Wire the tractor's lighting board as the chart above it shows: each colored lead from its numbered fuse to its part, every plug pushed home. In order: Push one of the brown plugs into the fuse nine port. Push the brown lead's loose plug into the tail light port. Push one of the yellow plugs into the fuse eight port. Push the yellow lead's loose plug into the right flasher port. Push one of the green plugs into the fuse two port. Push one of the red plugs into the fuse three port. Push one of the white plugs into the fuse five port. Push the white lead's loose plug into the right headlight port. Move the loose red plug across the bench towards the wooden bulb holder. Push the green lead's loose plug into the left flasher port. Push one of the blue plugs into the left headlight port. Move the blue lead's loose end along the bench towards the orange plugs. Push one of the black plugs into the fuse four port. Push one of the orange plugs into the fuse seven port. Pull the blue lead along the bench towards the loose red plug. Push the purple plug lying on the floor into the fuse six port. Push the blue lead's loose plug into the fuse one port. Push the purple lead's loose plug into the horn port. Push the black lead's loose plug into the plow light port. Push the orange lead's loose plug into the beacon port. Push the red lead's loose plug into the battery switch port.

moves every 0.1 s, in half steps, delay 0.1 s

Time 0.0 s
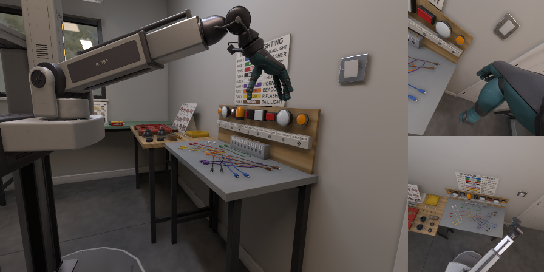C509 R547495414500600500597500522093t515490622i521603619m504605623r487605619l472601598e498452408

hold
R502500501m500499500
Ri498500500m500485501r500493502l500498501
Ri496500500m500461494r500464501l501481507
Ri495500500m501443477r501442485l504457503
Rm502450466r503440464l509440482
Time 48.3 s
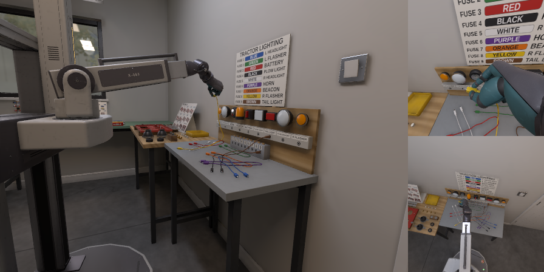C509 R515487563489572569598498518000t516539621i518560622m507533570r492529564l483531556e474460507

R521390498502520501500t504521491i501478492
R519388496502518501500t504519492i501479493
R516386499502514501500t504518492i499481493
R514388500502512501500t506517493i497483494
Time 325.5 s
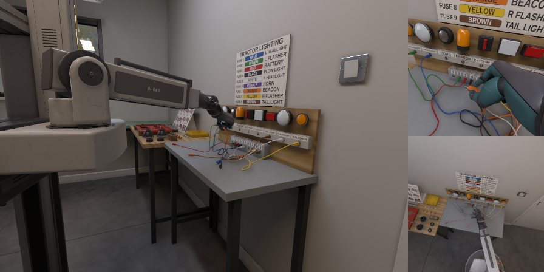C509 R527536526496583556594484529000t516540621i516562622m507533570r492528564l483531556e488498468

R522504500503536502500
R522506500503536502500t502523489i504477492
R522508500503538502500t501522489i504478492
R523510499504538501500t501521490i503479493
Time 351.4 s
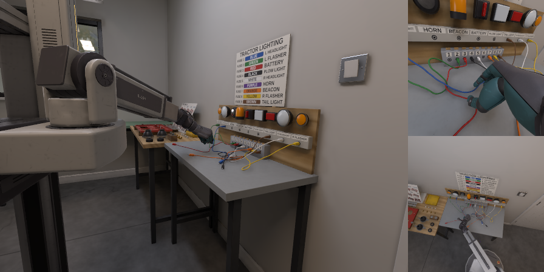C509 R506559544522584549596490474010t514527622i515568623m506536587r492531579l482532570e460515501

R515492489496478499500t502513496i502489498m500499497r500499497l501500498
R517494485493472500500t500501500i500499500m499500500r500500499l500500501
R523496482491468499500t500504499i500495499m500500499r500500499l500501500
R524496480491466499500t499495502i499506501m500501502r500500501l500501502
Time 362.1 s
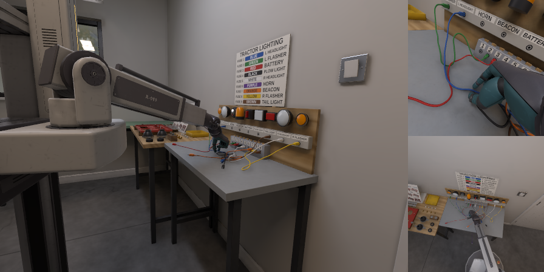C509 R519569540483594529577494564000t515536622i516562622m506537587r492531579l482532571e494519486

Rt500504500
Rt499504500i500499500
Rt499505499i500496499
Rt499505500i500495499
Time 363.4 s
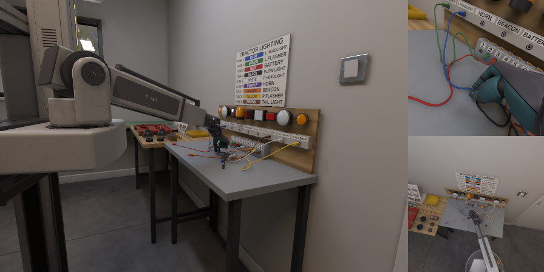C509 R519569540483594529577494564000t517542624i516563622m506538588r492531579l482532571e495519486

Ri500497499
Ri499503500
Ri499504501
R500498500i499505501
Ri499502500
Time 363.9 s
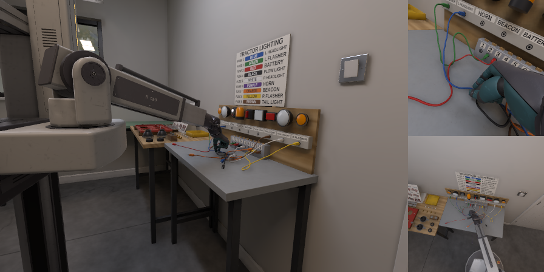C509 R519569540483594529577494564000t517543624i516564622m506538588r492531579l482532571e494519486

R503496499t498502499i500498500
R503494499
R499492502i500499500
R495490504i500498500
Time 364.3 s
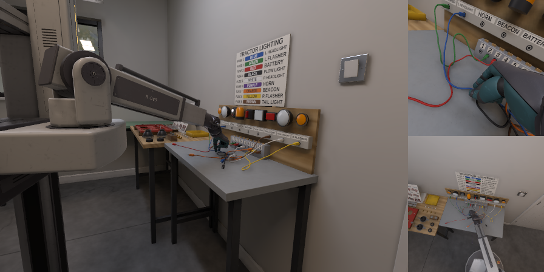C509 R519568540484594529577494564000t516542624i516563622m506538588r492531579l482532571e494518486

R494488508t499503498i501496499
R493488510i501495499
R493490510t498502499
R494492508t498500499i499504501
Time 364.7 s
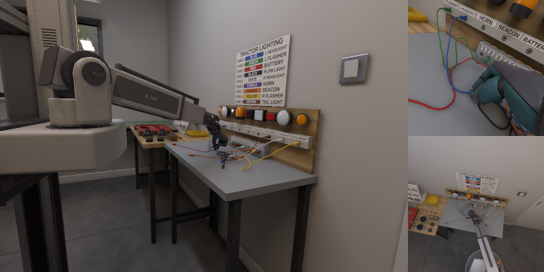C509 R518566542484594529577494564000t517542623i516559622m506538587r492531579l482532571e493516487

hold
Ri500503500
Ri501497499
Rt499500500i499500500
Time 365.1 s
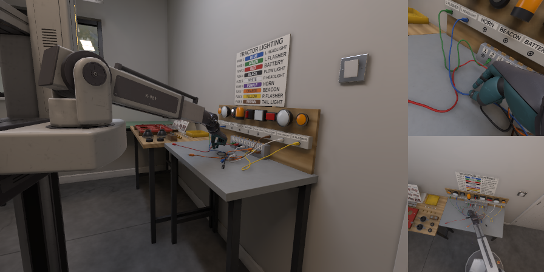C509 R517566543484594529577494564000t516541622i516563622m506537587r492531579l482532571e492516488

Ri499504501
Ri499504501
Ri500499500
R502500497503498502500t499492500
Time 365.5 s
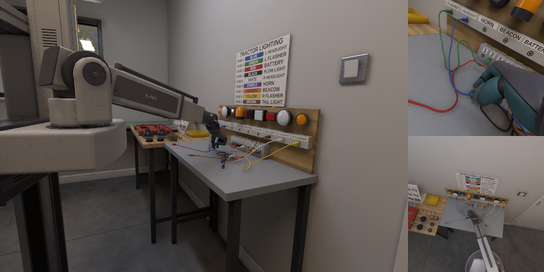C509 R517566543484594529577494564000t516541622i515565623m506537587r492531579l482532571e492516488

R508502491511496508500t499489499i500501500
R515504486520492514500t499488500i499506501
R517506483524492514500t500492500
R517506483522492513500i500503500
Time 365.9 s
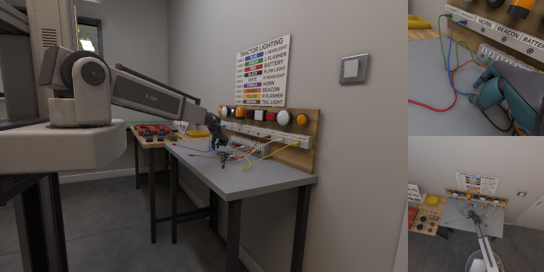C509 R518566542478591535575493566005t515531622i515565623m506537587r492531579l482532571e496518485

R511510488516496509500i500501500
R503516495
R501518498
R503516499t500503500i500499500
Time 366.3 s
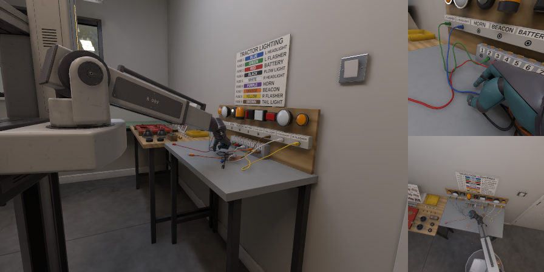C509 R520568541471585545573490567010t515527622i515568623m506537587r492531579l482532571e501523479

R501510498t500506500i500496500
R501508498
R502508501t498505500i501496500
Rt497504500i500496500
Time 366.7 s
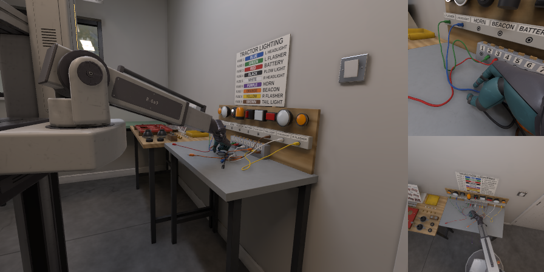C509 R520570540471585545573490567004t518532622i515565623m506537587r492531579l482532571e501525479

Rt497504500i501495499
Rt497504500i501495499
Rt496504500
Rt496504500i499503501
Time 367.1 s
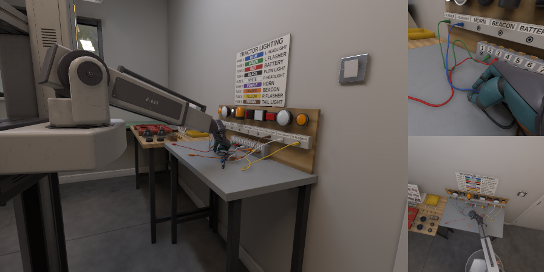C509 R520570540470585545573490567000t519535622i516560622m506537587r492531579l482532571e501525479

hold
hold
Ri500497500
Ri501496499
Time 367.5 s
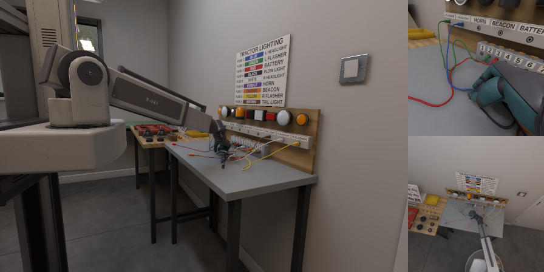C509 R520570540471585545573490567000t519539622i516562622m506537587r492531579l482532571e501525479

Rt496501500i501495499
Rt496505500
Ri499505501
Rt496505500i499502501
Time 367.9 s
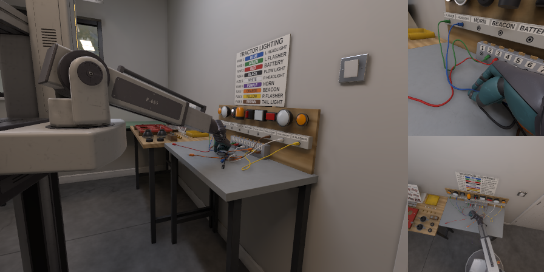C509 R520570540471584545573490567000t519541623i516559622m506537587r492531579l482532571e501525479

Rt496505499i500498499
Rt496505499i501496499
Rt496505499
Ri499504501
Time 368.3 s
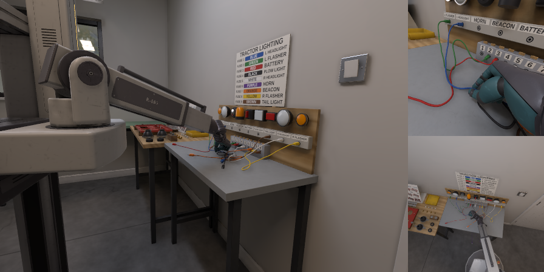C509 R520570540471585545573490567000t519544623i516561622m506537587r492531579l482532571e501525479

hold
Ri499502500
Ri500497499
Ri500498500
Ri500502500
Ri500502500
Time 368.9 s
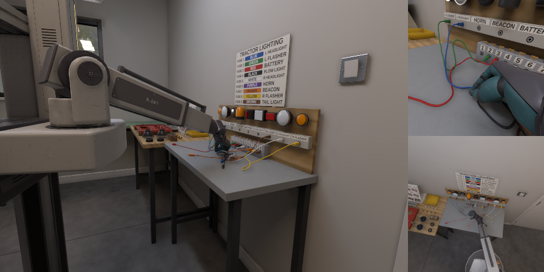C509 R520570540471585545573490567000t519545622i516563622m506537587r492531579l482532571e501525479

Ri500498500
Rt496501500i500499500
Rt496499499i500501500
Ri500498500
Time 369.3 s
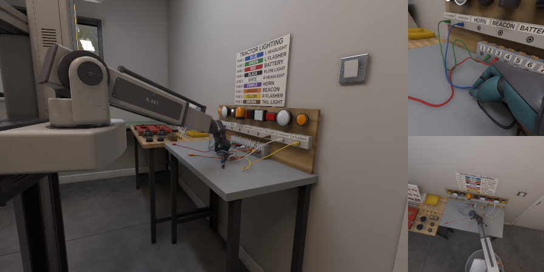C509 R520570540471585545573490567000t519545623i516563622m506537587r492531579l482532571e501525479

Ri501496499
Rt496498500i501495499
hold
Rt496497500i499502500
hold
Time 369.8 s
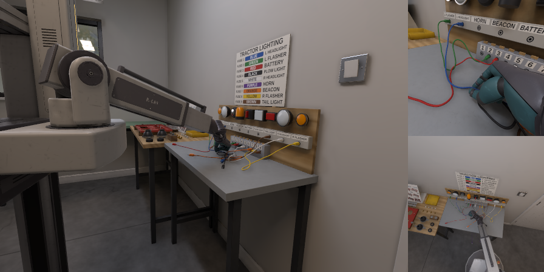C509 R520570541471585545573490567000t519544621i516561622m506537587r492531579l482532571e501525479

hold
Rt496496501i499503501
hold
Rt498506497i501496499m500499499r500500498l501500499
R501500498t500520490i504479494m500498496r500499496l501499497
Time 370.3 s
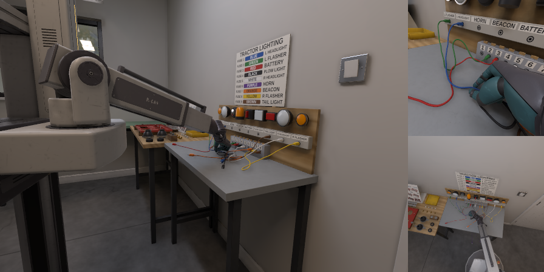C509 R520570541471585545573490567000t519544621i515565623m506536586r492531579l482532571e501525479

Rt502531481i506467487l502499496
Rt501525485i504475490m501498496r500499496l502499496
Rt500520489i502481493m501498496r500499496l502499496
Ri503480493m501498496r500499496l501499496
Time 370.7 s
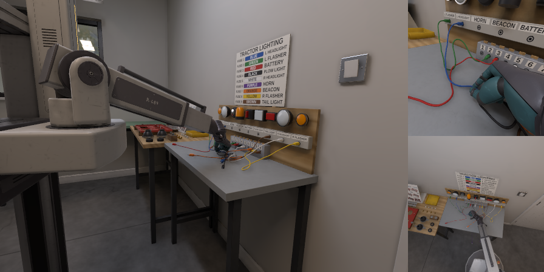C509 R520570541471585545573490567000t518547620i516560622m506536585r492530575l483531566e501525479

Rt501521488m500498496r500499496l501499496
Rt501522488i504479492r500499496l501499496
Rt501523487i504478492r500499496
Ri503477491m501498496r500499496l500500498
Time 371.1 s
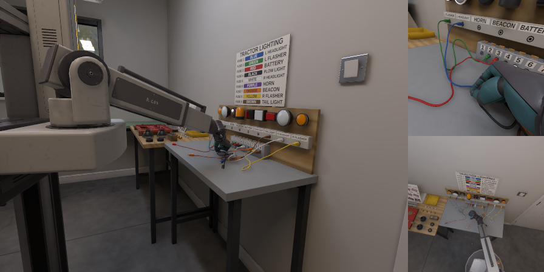C509 R520570541471585545573490567000t519547620i517560622m506535584r492529571l484530561e501525479

Rt500523486i502476490m501499496r500499496
Rt500524485i502475490m501499496r500500496l500501499
R500498500t501525484i503474489m500499496l500501499
R500494500t502525484m500499496r500500497l500501499
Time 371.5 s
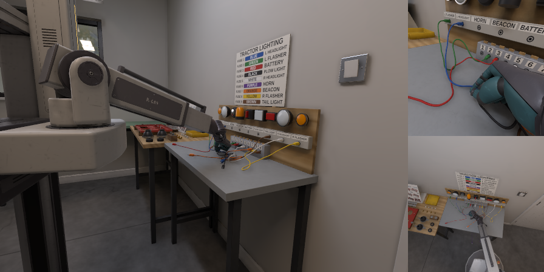C509 R520570541471585545573490567000t518548620i516560622m506535581r492528567l484530558e501525479

R498490503t502526484i505473489r500500497
R497488505t502526483i505473488m501499496
R493486510t502527483i505472488m501499496
R490484515t502528482i505471487r499501498
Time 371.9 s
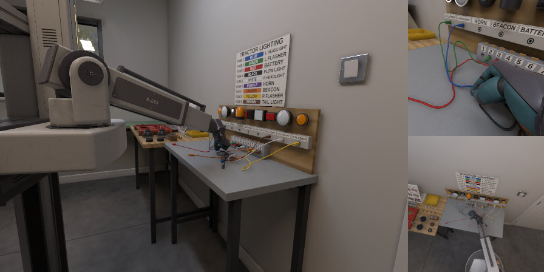C509 R519568542471585545573490567000t518548620i516560622m506535580r492528565l483531557e500523481

R484484520i505470487
R480484525m500499496
R476486532
R472486537t502528481
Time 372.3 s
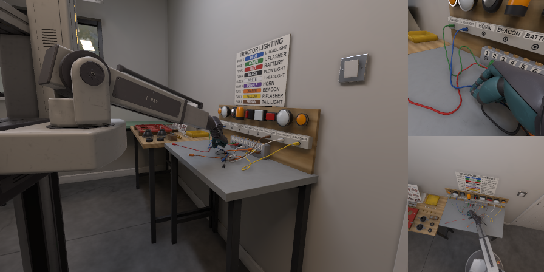C509 R515565546471585544573490567000t518548620i517560622m506535580r492529564l483531556e497521484

R467488540m501499496
R465490544m501499496
R464492545m501499496
R464494545m500499496
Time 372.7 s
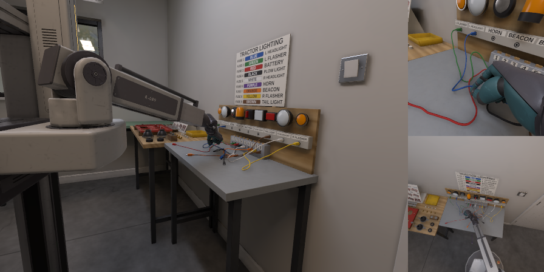C509 R507563555471585544573490567000t518548620i517560622m506534577r492529564l483531556e490519493

R465496544m500499496
R469498542502498501500m500499496
R478498528m501499496
Rm501499496
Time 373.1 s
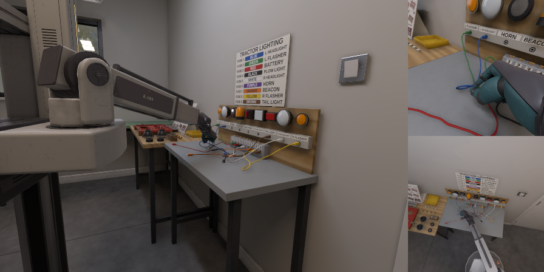C509 R500562564470585544573490568000t518548620i517560622m506534575r492529564l483531556e485519499

hold
Rm500499497
hold
hold
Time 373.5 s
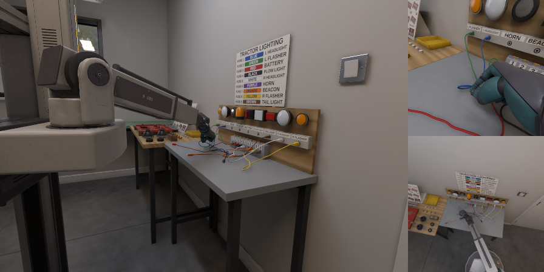C509 R499562565470584545573490568000t518548620i517560622m507533572r492529564l483531556e485519501

R494498508
R486496517
R480494522
R478494524
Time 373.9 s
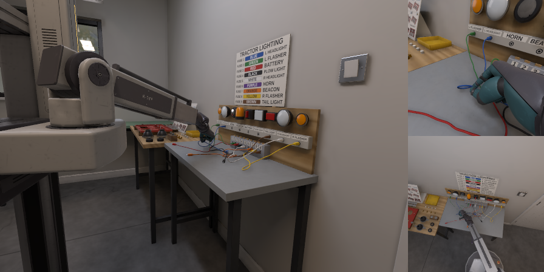C509 R497562568470584544573490568000t518548620i517560622m507533572r492529564l483531556e482518503

R475494526
R473494528
R475494529
R473494528
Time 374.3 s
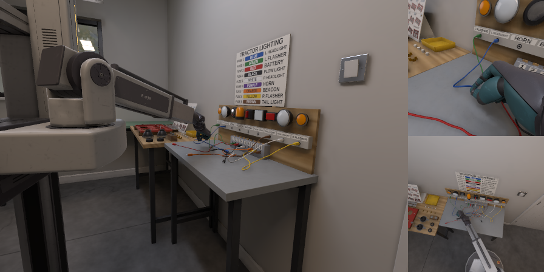C509 R491561573470585544573490568000t518548620i517560622m507533572r492529564l483531556e478517509

R475494526
R478494524
R487496515
hold
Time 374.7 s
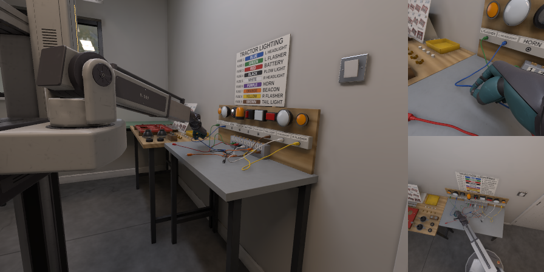C509 R486560578470585544573490568000t518548620i517560622m507533572r492529564l483531556e474517513

hold
hold
hold
R499490502500498500500
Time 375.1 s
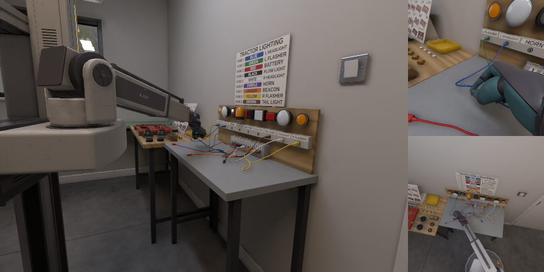C509 R486560579470585544573490568000t518548620i517560622m507533572r492529564l483531556e474517513

R497480505500494500500
R494470508500492500500
R494462508500490500500
R493454510500486500500
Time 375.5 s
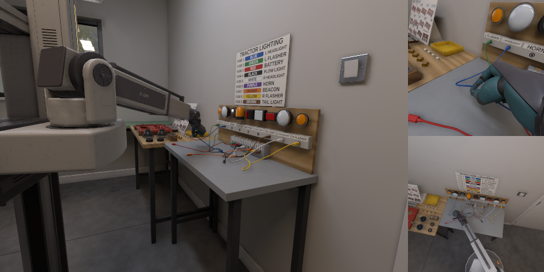C509 R484555581469585543570490571000t518548620i517560622m507533572r492529564l483531556e474514514

R494448508500484500500
R494442505500484500500
R495438504499484502500
R499436502501484503500
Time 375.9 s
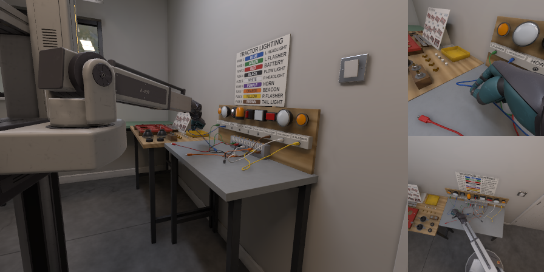C509 R482542582464585538560490579000t518548620i517560622m507533572r492529564l483531556e477501516

R501436498502484501500
R502434494500484500500
R503432492500484500500
R507432490502484501500
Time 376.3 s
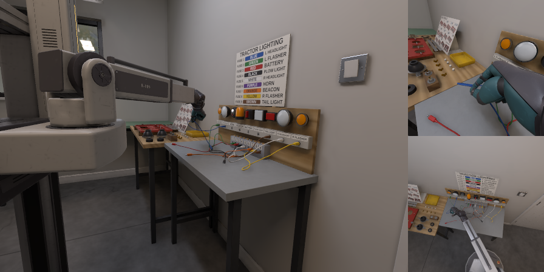C509 R482530582460585534552490585000t518548620i517560622m507533572r492529564l483531556e480493516

R509434487501484503500
R510438485499484502500
R509444487500486500500
R509450487500488500500
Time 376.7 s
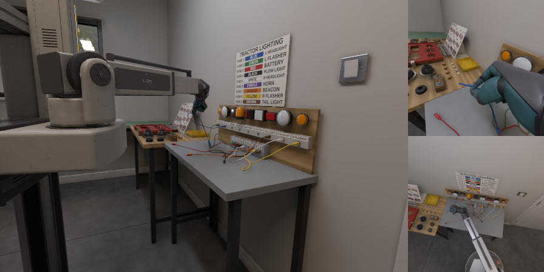C509 R483515579456585529541490591000t518548620i517560622m507533571r492529564l483531556e486479515

R509458487500490500500
R508466489499492502500
R507474490
R506480492502496501500
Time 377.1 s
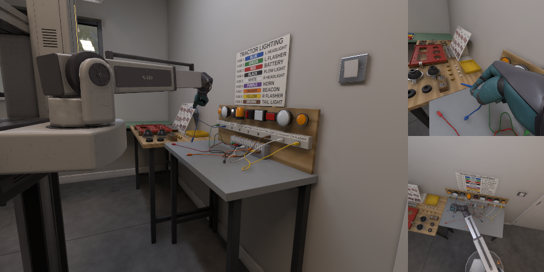C509 R484509577454585526536491593000t518548620i517560622m507533571r492529564l483531556e489473515

R505486493
R505492496
hold
hold
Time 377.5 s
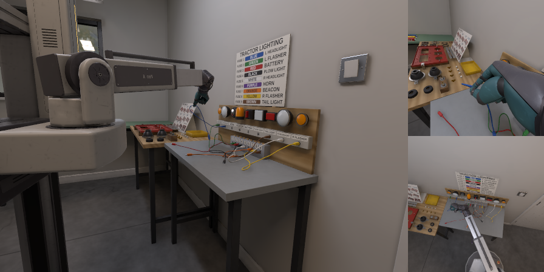C509 R485506576454585526535490593000t518548620i517560622m507533571r492529564l483531556e490471514

hold
hold
hold
hold
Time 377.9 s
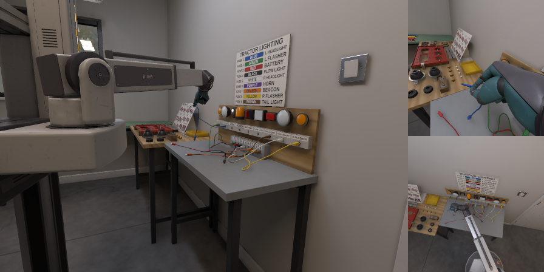C509 R485506576454585526535490593000t518548620i517560622m507533571r492529564l483531556e490471514

hold
hold
hold
hold
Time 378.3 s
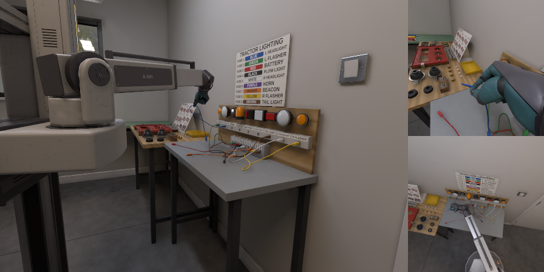C509 R485506576454585526535490593000t518548620i517560622m507533571r492529564l483531556e490471514

hold
hold
hold
hold
